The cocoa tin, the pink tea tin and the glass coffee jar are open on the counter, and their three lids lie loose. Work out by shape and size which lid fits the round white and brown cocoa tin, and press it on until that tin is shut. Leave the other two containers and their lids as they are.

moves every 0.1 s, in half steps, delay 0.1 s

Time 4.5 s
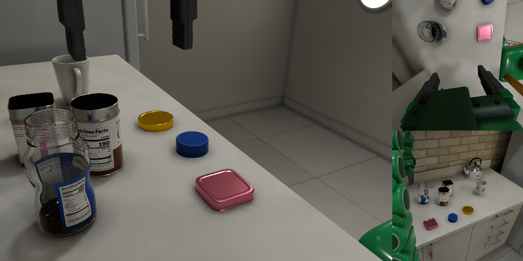C526 R483525339501600500589499546094e548439342

hold
R498504511
R497510531500498500500
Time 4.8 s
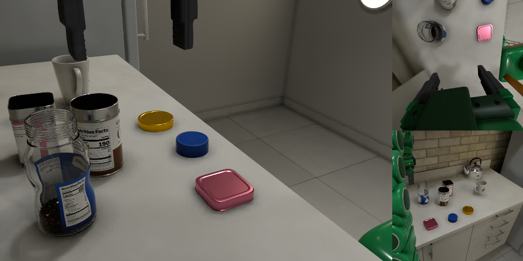C526 R483526340501600500589499546094e548439343

R497520558500496500500
R495528583500496500500
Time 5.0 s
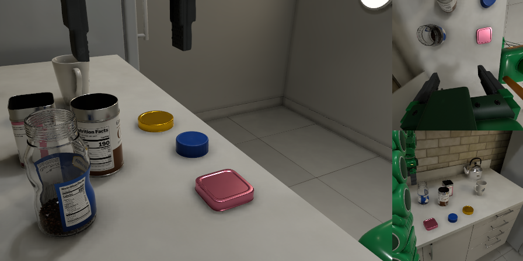C526 R482528346501600500588500548094e547439347

R494534598500494500500
R496538608500492500500
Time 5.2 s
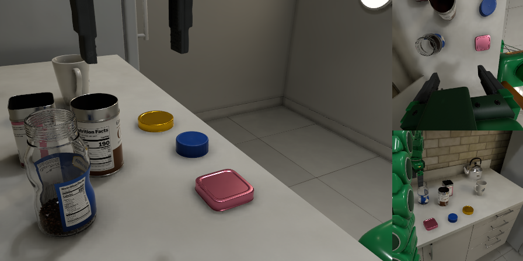C526 R482531356501600500587500549094e546441354

R497538611502490501500
R494538611502488501500
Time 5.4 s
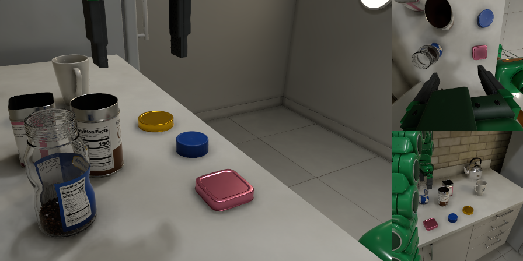C526 R481536368501600499585500553094e544442362

R492536613502488501500
R494536611502488501500
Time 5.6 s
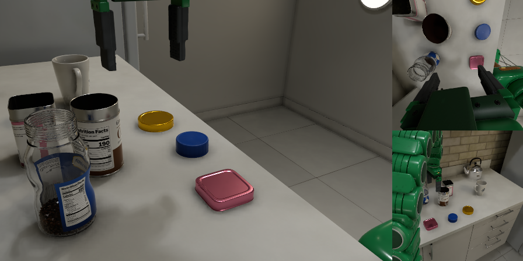C526 R481540380500600499583500556094e542445371

R494536611503488500500e485526582
R492538613503486500500
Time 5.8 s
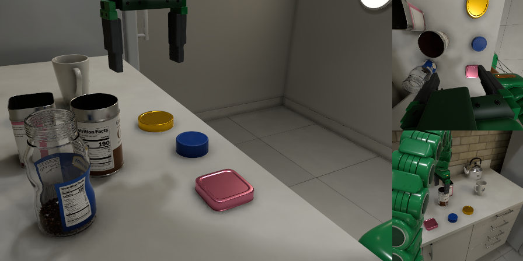C526 R480544392501600499580500560094e541448380

R492542610502486501500
R494546608502488501500
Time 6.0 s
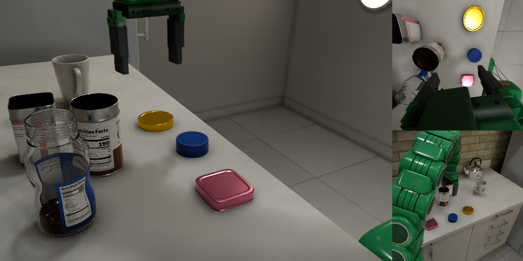C526 R479549404501600499576500564094e539451389

R495552604502488501500
R494558598503488500500
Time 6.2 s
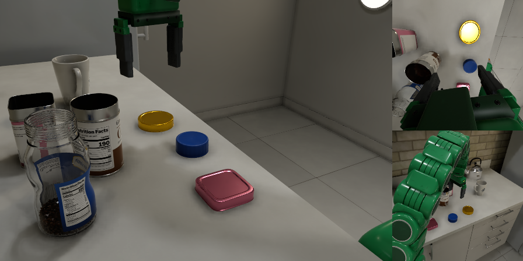C526 R479554416500600499573500568094e537456397

R496562587503490500500
R495558573502492501500
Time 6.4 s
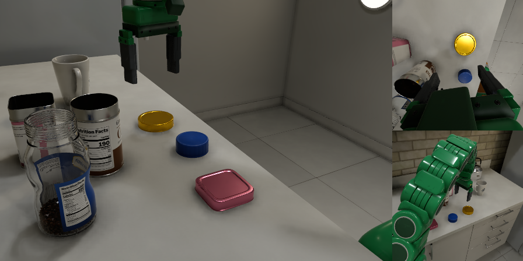C526 R478561425501600499571500571094e534461404

R497552556502494501500
R496546541502494501500
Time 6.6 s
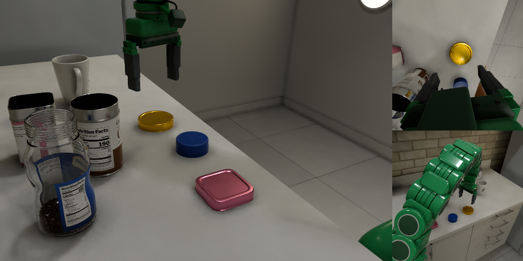C526 R478567431501600499569500572094e532465409

R496534529
R498520517
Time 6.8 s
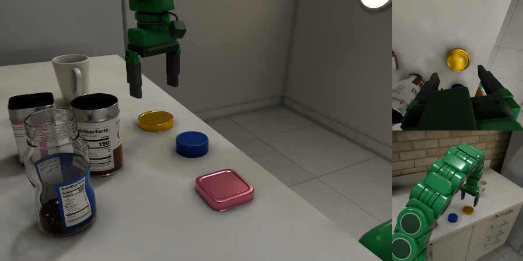C526 R478571435500600499568500573094e531468412

R501510508
hold
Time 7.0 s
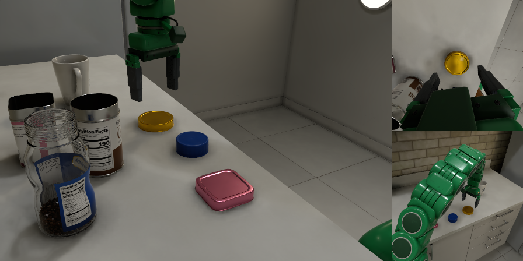C526 R478573436500600500568500573094e531469413

hold
hold
hold
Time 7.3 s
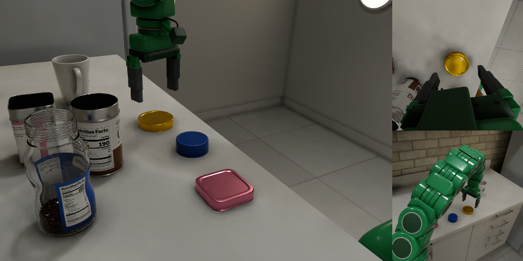C526 R478573436500600500568500573094e531469412

R500516497
R500534494
R501548493
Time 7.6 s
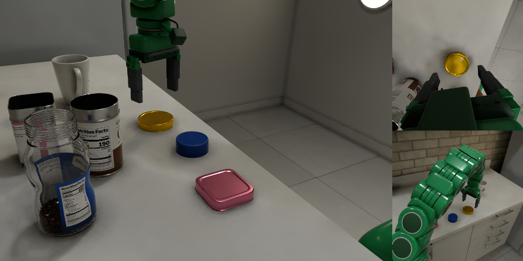C526 R478575435500600500568500573094e530470413

R501554493
R502550494
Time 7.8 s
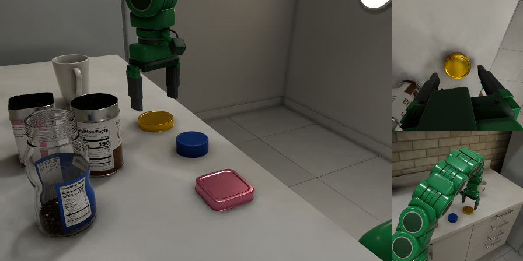C526 R478581435500600500568500573094e528473413

R501540498
R499526502
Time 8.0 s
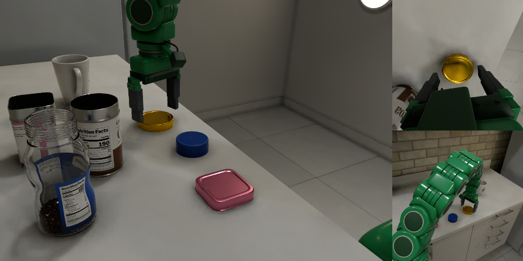C526 R478586434500600500568500573094e527476414

R499516502
hold
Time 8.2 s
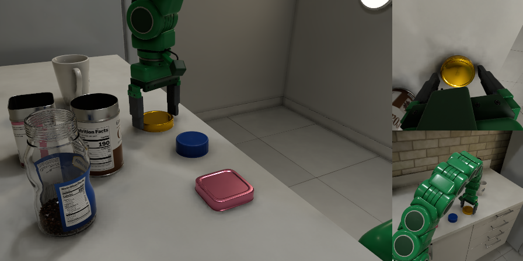C526 R478589434500600500568500573094e526477414

hold
R500500500500498500460
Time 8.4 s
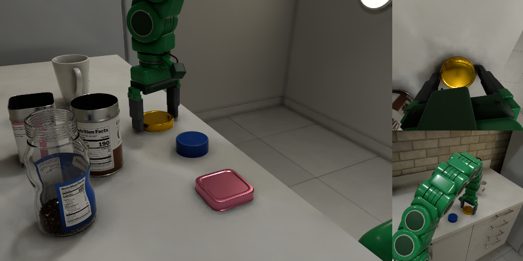C526 R478589434500600500568500573094e526477414

R500500500500498500460
R500500500500500500460
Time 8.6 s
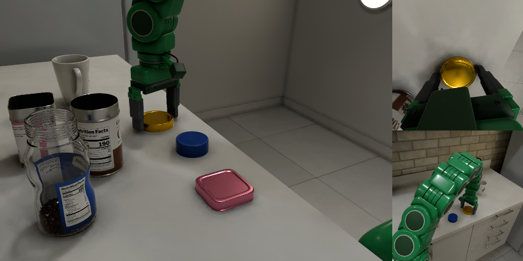C526 R478589434500600500567500574085e526477414

R500498500500502500490
R501498498500500500490
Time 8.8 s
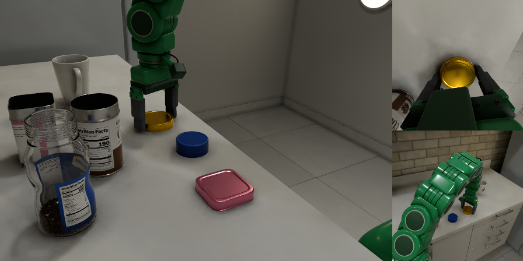C526 R478589434500600500567500574084e526477414

R500500500500500500490
R500500500
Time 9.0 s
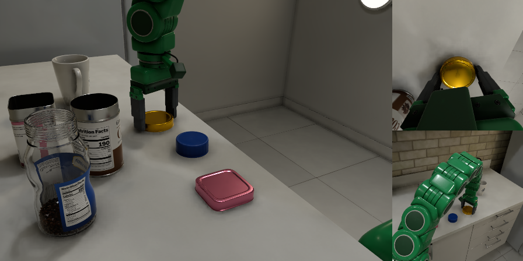C526 R478589434500600500567500574084e526477414

hold
hold
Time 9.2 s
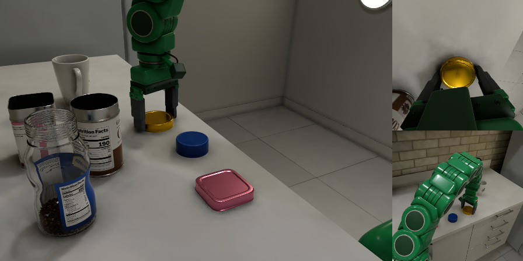C526 R478589434500600500568500574084e526477414

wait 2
R500480500
R500458500
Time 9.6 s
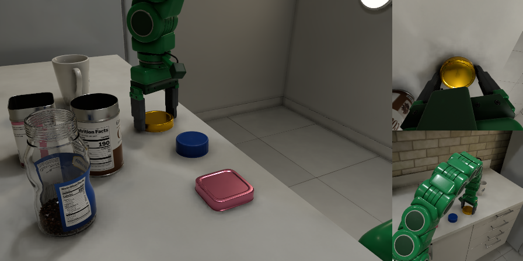C526 R478588434500600500568500574084e526476414

R500432500
R498414499
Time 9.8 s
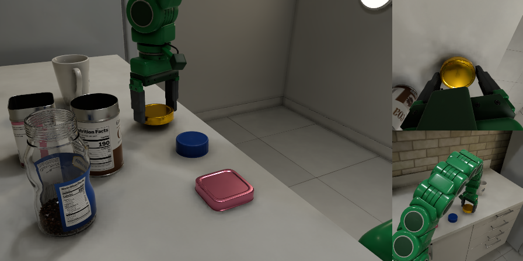C526 R478580434500600500568500574084e529472413

R498404493
R494402482e521454476
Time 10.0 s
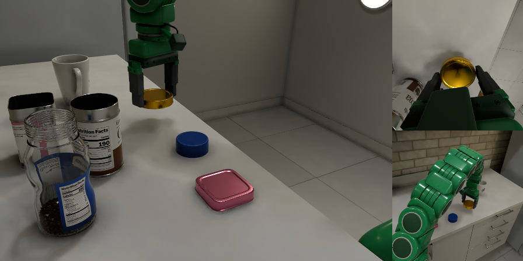C526 R477570434500600500568500574084e531467410

R485410463
R475426447
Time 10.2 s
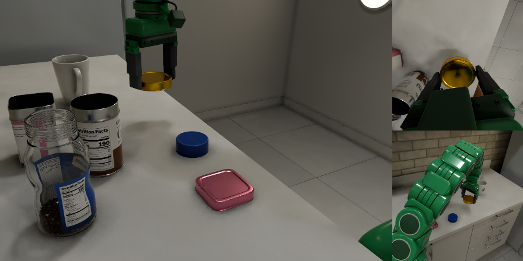C526 R476560430499600500568500573084e533462407

R473454434
R470472434
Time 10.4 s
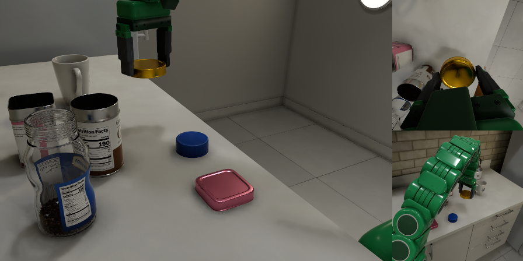C526 R473554423500600500568500574084e531459401

R473484445
R480490456
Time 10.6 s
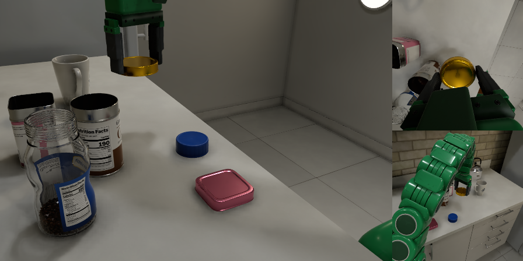C526 R470552417500600500568500574084e529458397

R486496470
R492498482
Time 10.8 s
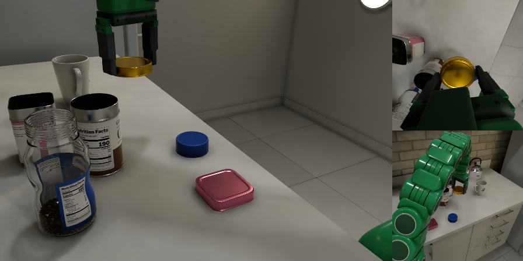C526 R468552414500600500568500574084e528458394

R497498492
hold
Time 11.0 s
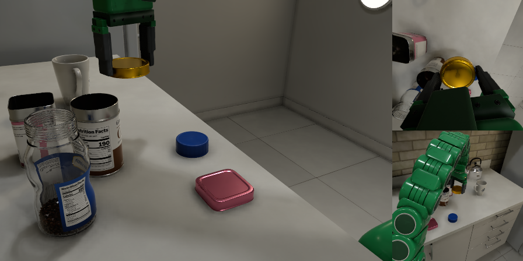C526 R468552413500600500568500574084e528458394

hold
R500500500
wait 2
R493500483495500503500
R485500466486500507500
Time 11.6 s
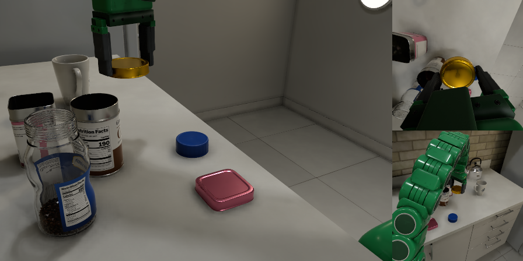C526 R467552412500600499568501574084e528458394

R476502448482500508500
R471502435482500508500
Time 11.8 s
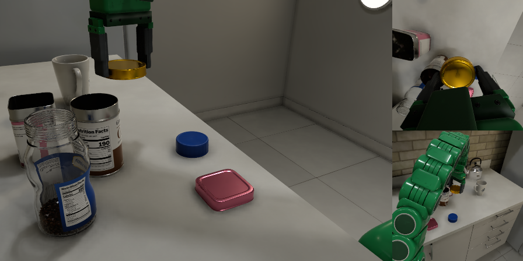C526 R465552408497600494568507573084e528458395

R468504433482498508500
R473506442485500508500
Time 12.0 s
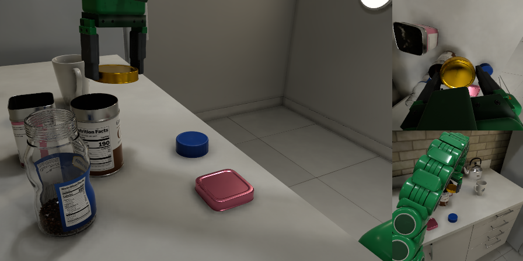C526 R462552400494599487567513573084e527459394

R480510456490500505500
R485514471
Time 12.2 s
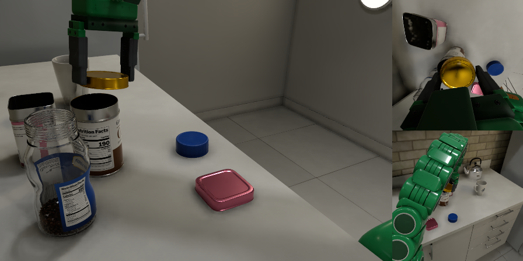C526 R459553394492598482567518572084e526460393

R492516485499500502500
R498516493
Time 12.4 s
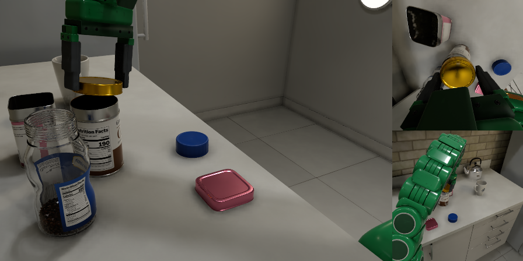C526 R458555392491598482567519572084e525461392

R500510494
R498504493
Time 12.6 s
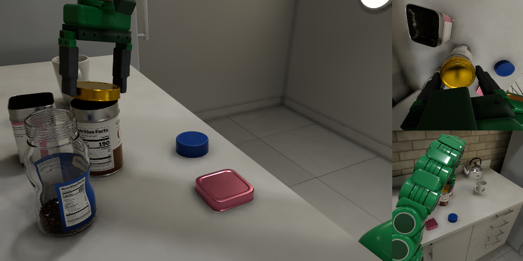C526 R458557391491598481567520572084e525462392

R498502493501500498500
R498502493504500498500
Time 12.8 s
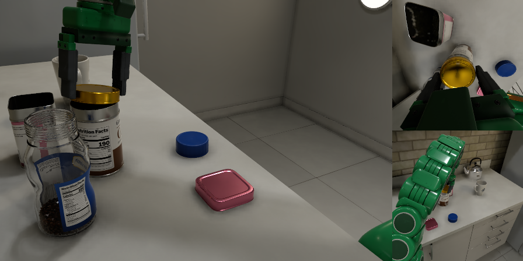C526 R457557390491598482567520572084e524462392

R498502493512500495500
R498504496519500490500
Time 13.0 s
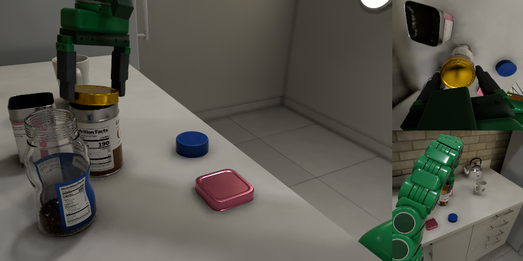C526 R457557390492598484567517572084e523461388

R500506497519500490500
R500506497517500493500
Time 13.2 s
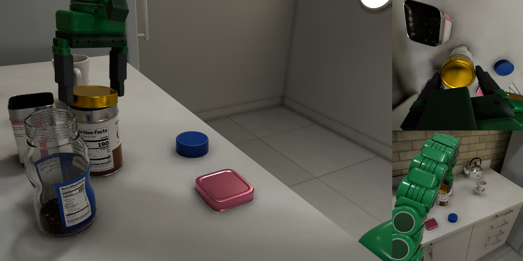C526 R457558389496600492567509573084e520461383

R498504499512500495500
R500506500508500497500
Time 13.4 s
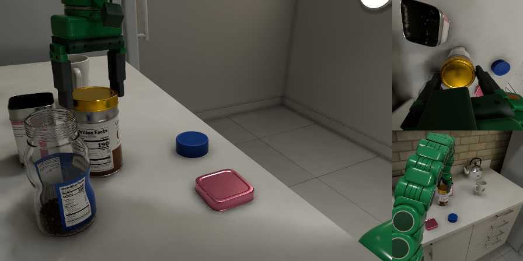C526 R457559389499600498567503574084e518461379

R500510500
R500514500
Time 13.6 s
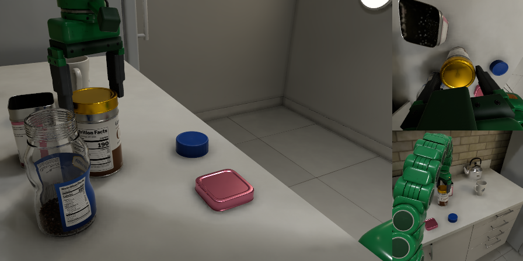C526 R457560389500600500568500574084e517462378

R500516500500500500500
R500516500
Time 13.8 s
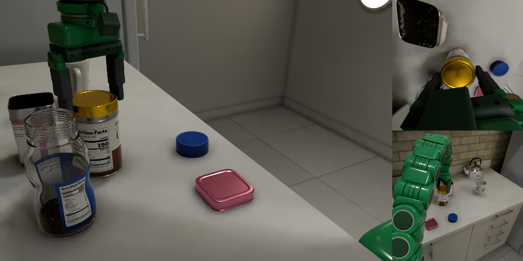C526 R457561389500600500568500574084e517463378

R500518500
R500522500
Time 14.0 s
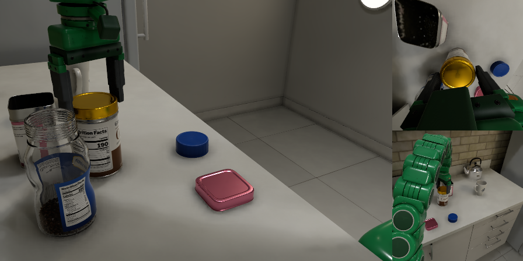C526 R457561389500600500568500574084e517463378

R500522500
hold
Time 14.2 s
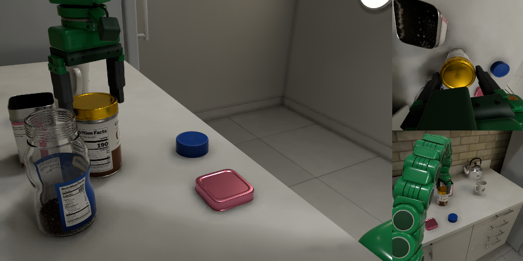C526 R457562389500600501568500574084e517463378

hold
hold
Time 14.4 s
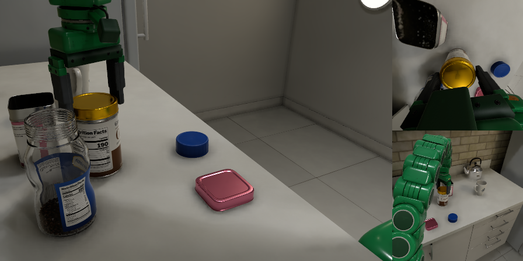C526 R457562389500600501568500574084e517463378

R501508498
R501500498
R501494498
R500490500
R500492500
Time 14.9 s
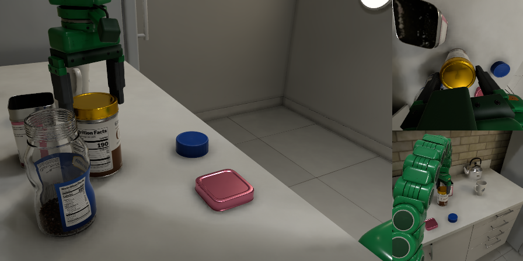C526 R457562389500600500568500574084e517463378

hold
hold
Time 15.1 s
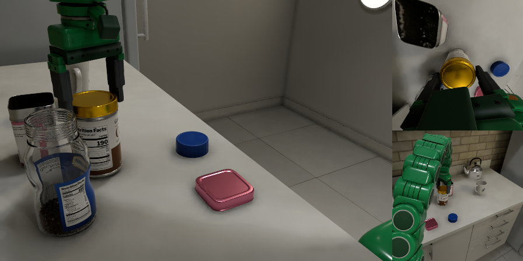C526 R457561389500600500568500574084e517462378

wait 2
R500502500
R500506500
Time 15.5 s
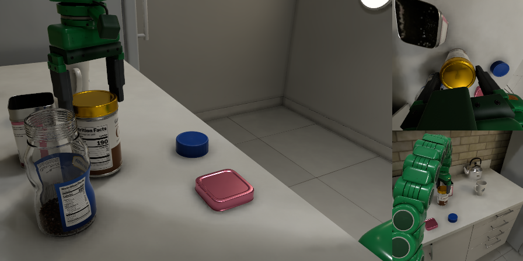C526 R457561389500600500568500574084e517463378

R502506501
R502504501500500500510
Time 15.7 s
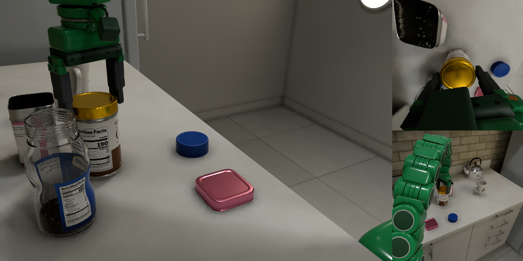C526 R457562389500600500568500574084e517463378

hold
hold
